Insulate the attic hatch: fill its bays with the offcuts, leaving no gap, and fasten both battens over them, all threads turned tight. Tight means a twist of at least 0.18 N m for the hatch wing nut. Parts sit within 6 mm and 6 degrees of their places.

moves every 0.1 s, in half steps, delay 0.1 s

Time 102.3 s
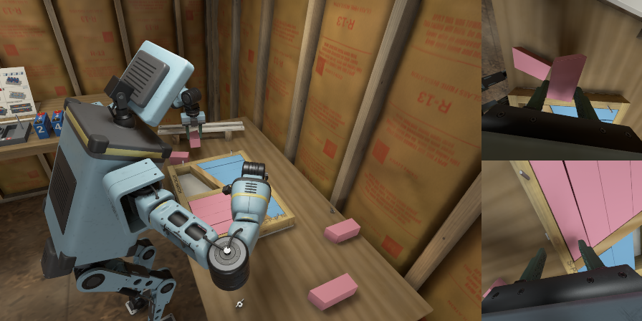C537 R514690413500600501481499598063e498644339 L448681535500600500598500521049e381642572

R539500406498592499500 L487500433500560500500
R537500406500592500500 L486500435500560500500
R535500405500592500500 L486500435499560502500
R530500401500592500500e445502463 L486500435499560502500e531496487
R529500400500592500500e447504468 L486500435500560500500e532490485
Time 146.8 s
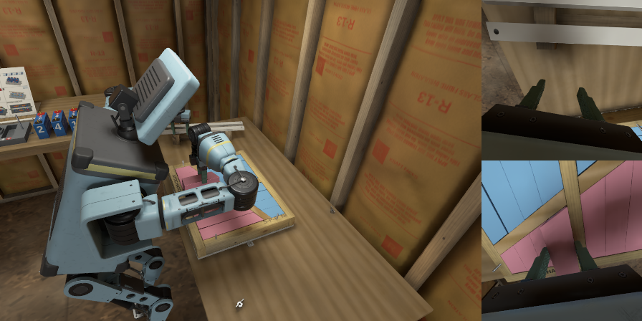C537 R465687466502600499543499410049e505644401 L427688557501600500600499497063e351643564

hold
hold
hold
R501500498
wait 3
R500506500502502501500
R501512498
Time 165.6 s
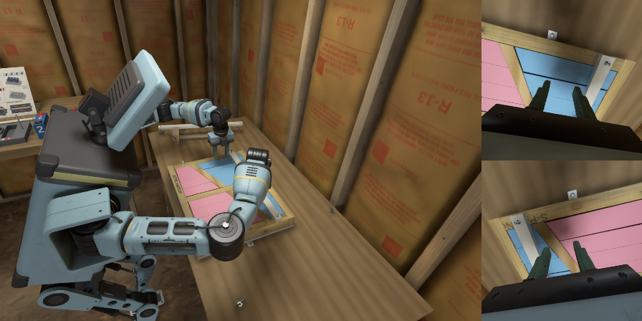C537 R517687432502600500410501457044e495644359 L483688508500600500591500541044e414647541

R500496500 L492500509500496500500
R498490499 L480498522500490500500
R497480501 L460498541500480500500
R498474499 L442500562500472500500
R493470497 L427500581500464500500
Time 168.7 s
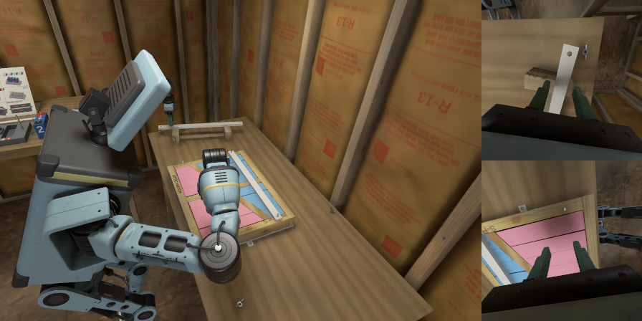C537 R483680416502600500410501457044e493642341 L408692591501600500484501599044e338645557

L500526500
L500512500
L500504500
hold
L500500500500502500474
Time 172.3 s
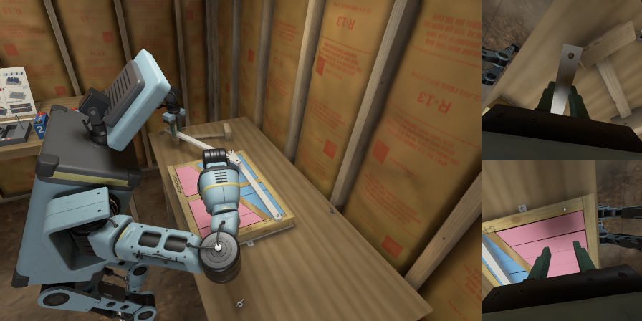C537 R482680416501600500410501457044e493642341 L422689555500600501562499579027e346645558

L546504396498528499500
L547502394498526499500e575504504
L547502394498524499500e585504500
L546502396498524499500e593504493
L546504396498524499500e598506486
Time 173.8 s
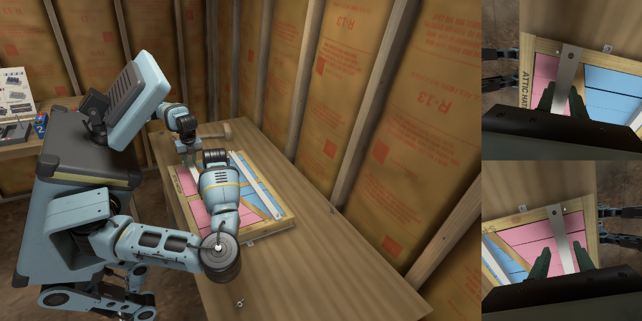C537 R483680416502600500410501457044e493642341 L449691493500600500592500539027e399649551

hold
R501514498
R502528496
R499540497501500498500
R499542497
R501536498
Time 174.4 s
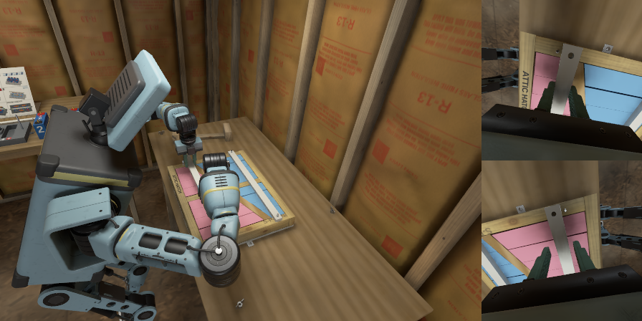C537 R483684416502600500410501457044e493644340 L449691493500600500592500539027e399649551

R500526500
R500514500
hold
hold
R500500500502500501474
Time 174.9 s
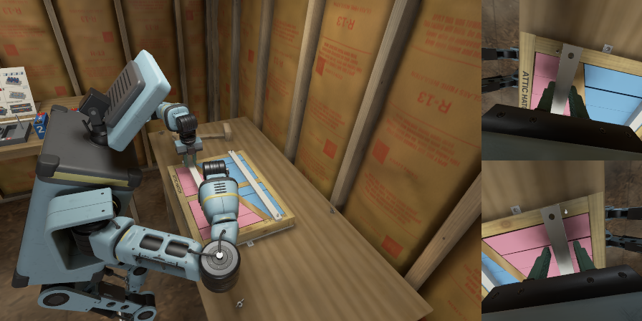C537 R483691416502600500410502457044e492648340 L449691493500600500592500539027e399649551

hold
hold
hold
hold
hold
R491500496 L493500497
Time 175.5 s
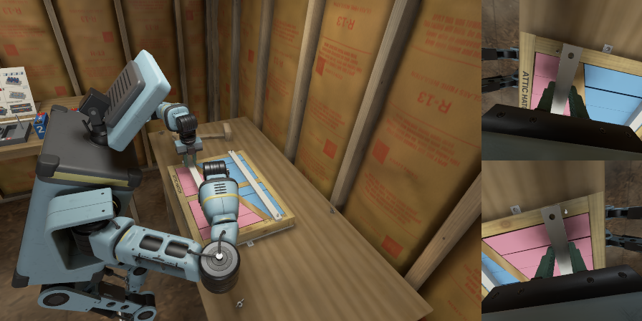C537 R483691416502600501410502457027e492648339 L449691493500600500592500539027e399649551

R482500492498500499500 L484500493498500499500
R478498490 L478502490
R480500491e499492497 L481502489
R487500494 L487502494
R495502498 L495502498
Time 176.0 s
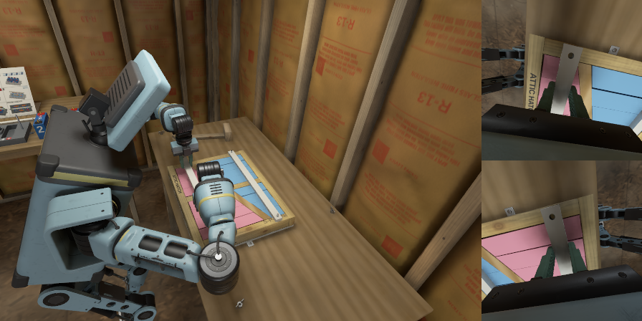C537 R478691414502600500409502458027e492647338 L445691491501600500592499539027e397650551

R498506499 L498506499
R498510499 L498510499
R500512500 L500512500
R500512500 L500510500
L500506500
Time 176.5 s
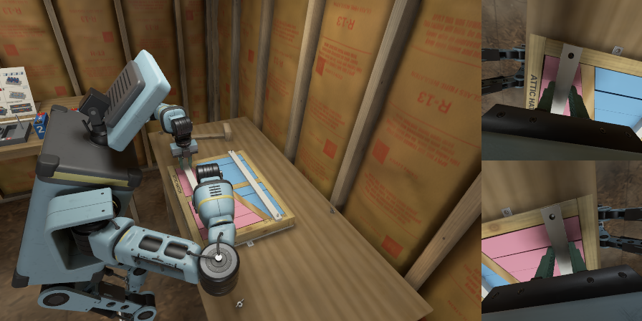C537 R478693414502600500409502458027e492648338 L444694491501600500592500539027e397651552

R500502500
hold
hold
R500510500 L501510498
R500520500 L501518498
R500522500 L500522500
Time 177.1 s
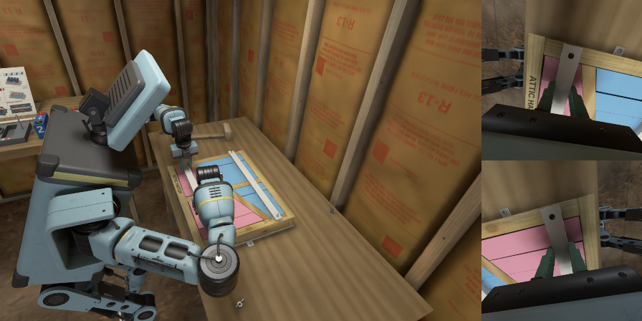C537 R478694414502600500410502457027e492649338 L444695491501600500592500539027e397652552

R500518500 L500518500
R500514500 L500514500
R500510500 L500510500
hold
R500502500500500500517 L500502500500500500517
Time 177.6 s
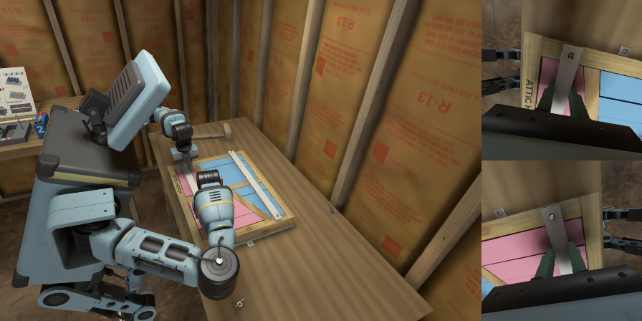C537 R478699414502600500410502457027e492651337 L444700491501600500592500539027e396654551

hold
hold
hold
R500498500 L500498500
R500490500 L500490500
R500480500 L500478500
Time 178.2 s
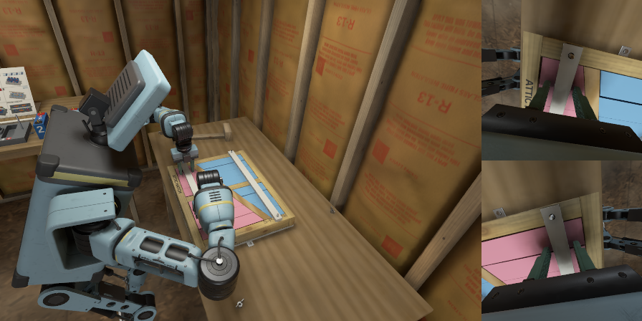C537 R478699414502600500410502457044e492651337 L444700491501600500592500539044e396654551

R500464500 L500462500
R499454502 L500452500e504470502
R500460500 L500460500
R500472500 L500474500
L501486498
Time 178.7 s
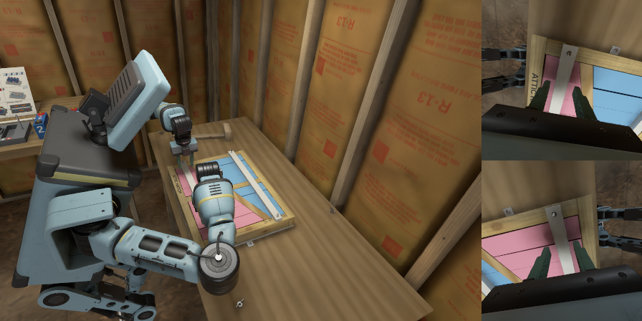C537 R478690414502600500410502457044e492647338 L444690491501600500592499539044e397649552

R500496500
L500500500
hold
L499500502
R502500496500502500500 L495500511500496500500
R505500489500506500500 L488500523500490500500
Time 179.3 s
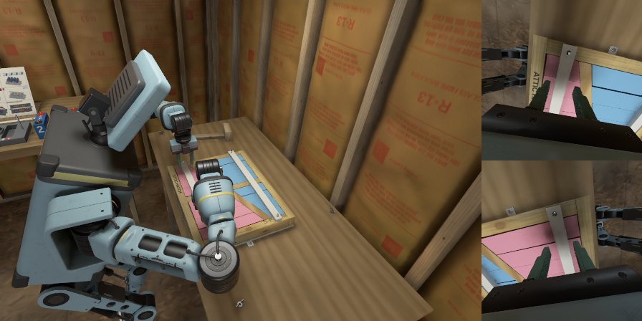C537 R478688414502600500410502457044e492646338 L444689491501600500592500539044e397648551

R510500478500512500500 L476500544500480500500
R514500469500516500500 L465502565500470500500
R517502457500522500500 L453502586500458500500
R522502446500528500500e476494441 L446500603500452500500
R527500433500534500500e468494434 L443500610500450500500
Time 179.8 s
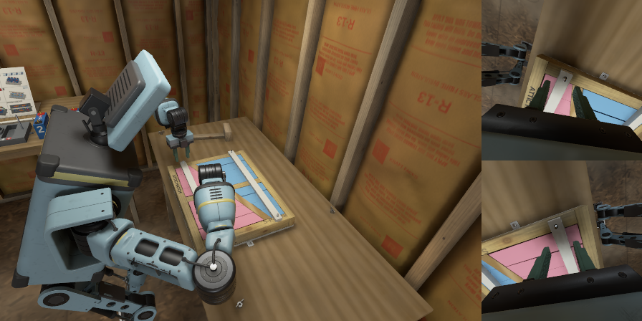C537 R481688407502600500405502469044e489646331 L437689505501600500580500559044e381648558

R532500427500540500500e461496424 L443500610500450500500
R535502421499542502500e456498426 L441500609501448503500
R535500421500540500500 L443500610501448503500
R535500421500540500500 L442502612502450501500
R533502420500542500500 L442502612500450500500
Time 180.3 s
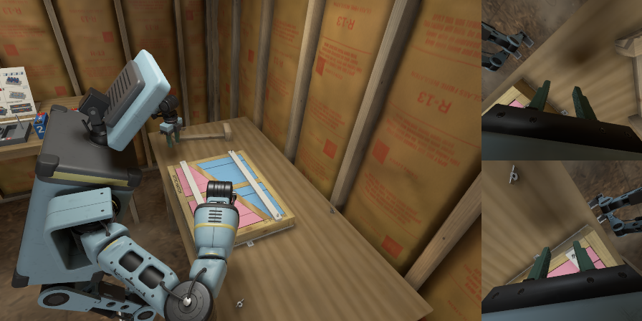C537 R489689389501600500400501501044e478645311 L423689532501600499548500588044e348645559

R533502420498542499500 L443500610500448500500
R535502421498542499500 L443500610502448501500
R534504423500540500500 L443500610502450501500
R533506425500540500500 L443500610502450501500
R531514430500536500500 L443502610502450501500e474500491
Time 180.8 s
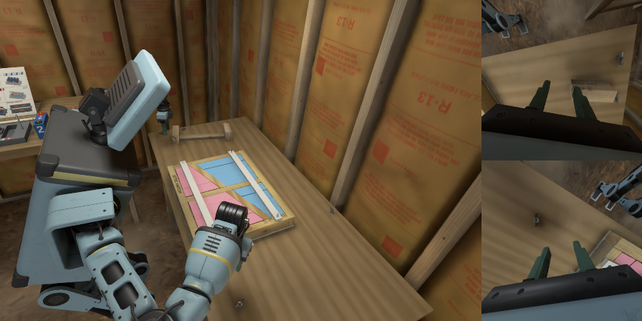C537 R499689366501600501410501543044e465645297 L406689566501600499497501600044e329642554

R527526440500532500500 L444506608502450501500e485504495
R521536452498526499500 L448516599500454500500e495504498
R515542465498518499500 L455530587500460500500
R508546477500510500500 L467552564502470501500
R505542489500506500500 L482562540502482501500
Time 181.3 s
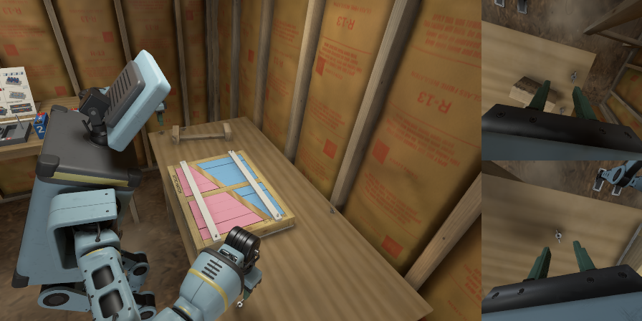C537 R505697352501600500425501566044e457645291 L391693593501600499454501589044e326642552

R502530496 L492552518502492501500
R500520500 L498536505
L500518500
L500506500500500500500
hold
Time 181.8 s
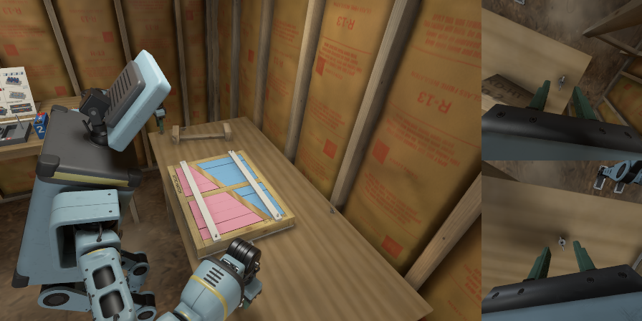C537 R506704350501600500427500568044e456646290 L388704599500600500446501584044e327643552

hold
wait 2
R502514501 L503512499500502500500
R501528503500502500500 L504526502500504500500
R501536503 L504536502500504500500
R500536500500502500500 L502536501
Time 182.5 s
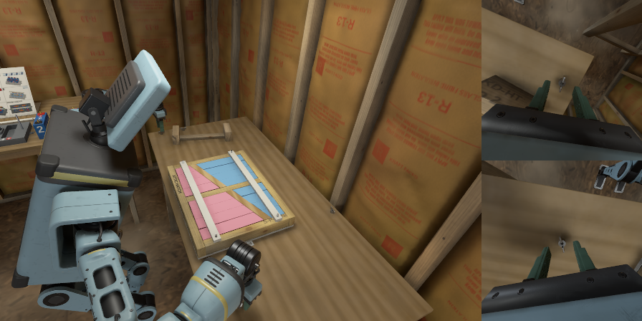C537 R506707351501600500427500568044e456647291 L389707599501600500447501585044e327643553

R500530500 L500530500
R500524500 L498522499
R500512500 L498514499
L500504500
R500500500
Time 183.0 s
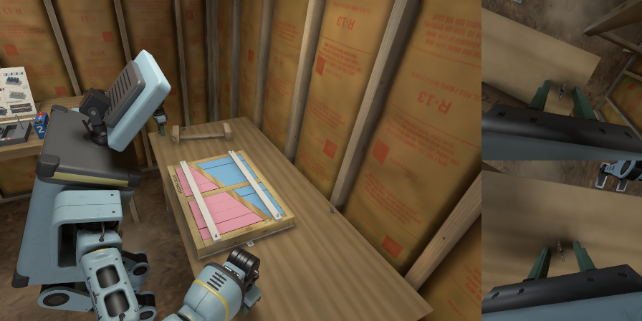C537 R506714351501600501427500569044e457648291 L389714599501600500448501585044e328644553

R500500500500500500464 L500498500500502500464
L500500500
hold
hold
hold
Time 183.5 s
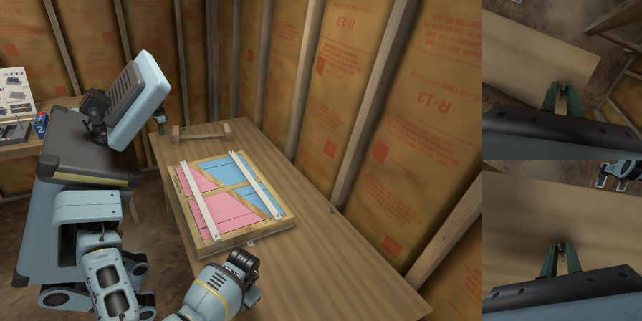C537 R506714351501600501427500569015e457648291 L389714599501600500449501586016e328644553

hold
R500498500 L500498500
R500488500 L500488500
R500472500 L500472500
R500446500 L500446500
R500422500 L500422500
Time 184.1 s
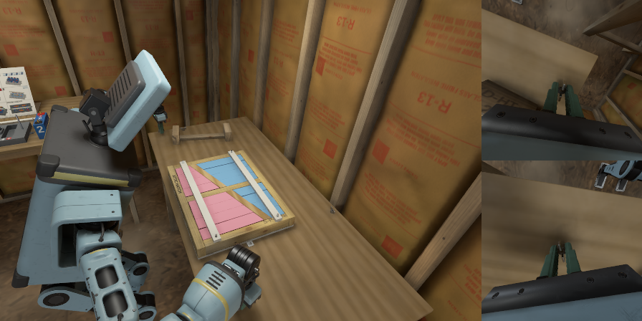C537 R506710351501600501428500569015e457647291 L389710599501600500449501586015e328644553

R500412500 L500412500
R500416500 L500418500
R500438500 L500438500
R500462500 L500462500
R499482502 L500484500
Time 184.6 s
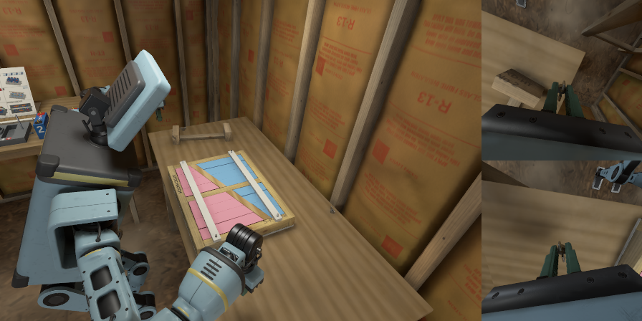C537 R506690350501600500427501569015e457645291 L389690599501600500449501586015e327642553

hold
hold
hold
R498500504 L507500490
R496500509 L514500473500502500500
R493500521500498500500 L526498450500504500500
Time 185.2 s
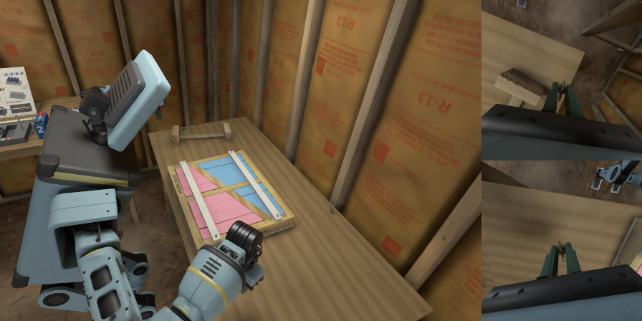C537 R506688351501600500427501569015e457645291 L389689598501600500449501586015e327642553

R489500530500496500500e515498506 L538500429500506500500
R483500538502496501500e518494510 L549500408500508500500
R478500549502494501500 L555500395498508499500
R473500560500494500500 L559500391498508499500
R472500569500494500500 L559502391498510499500
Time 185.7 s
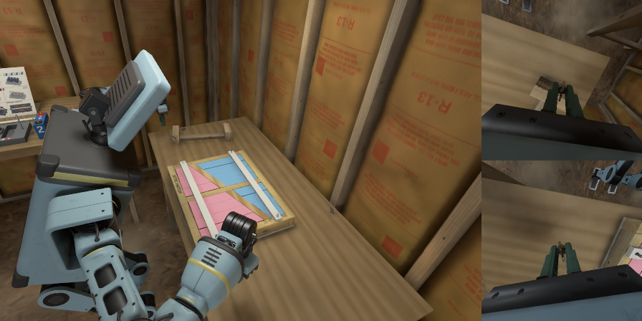C537 R502688360501600500425501566015e461644294 L400689578500600500454500589015e327642553

R471500570500492500500 L559500391498510499500
R471500570500492500500 L559500391498510499500
R469500571502492501500 L560500389500510500500e565512522
R469500571502492501500 L558500388500510500500e578508521
R471500570500494500500 L559500391498508499500e591506516
